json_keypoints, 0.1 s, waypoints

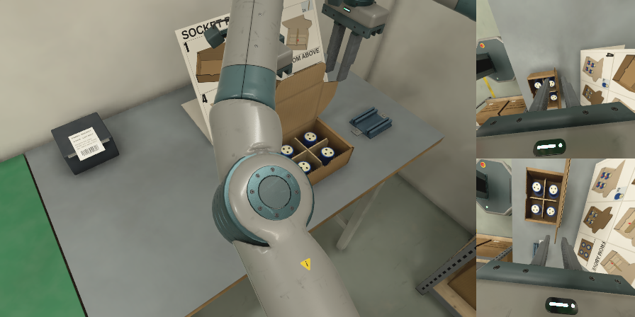R 728 -229 204, -1 5 -100, 100 0 -1, 30. L 727 -4 205, -1 -5 -100, 100 1 -1, 30. Base. Camera 313 335 694, 52 -36 -78, -56 -83 0
{"right": {"points": [729.4, -235.7, 323.6, 702.9, -229.4, 204.1, 752.8, -229.3, 203.5]}, "left": {"points": [728.6, 2.0, 324.4, 752.5, -4.1, 204.3, 702.0, -4.4, 204.9]}, "base": [0.0, 0.0, 0.000]}

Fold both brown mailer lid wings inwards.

{"right": {"points": [729.4, -235.7, 315.6, 702.9, -229.4, 196.1, 752.8, -229.3, 195.5]}, "left": {"points": [728.9, 1.8, 316.4, 752.5, -4.1, 196.2, 702.0, -4.4, 196.9]}, "base": [0.3, -0.2, 0.000]}
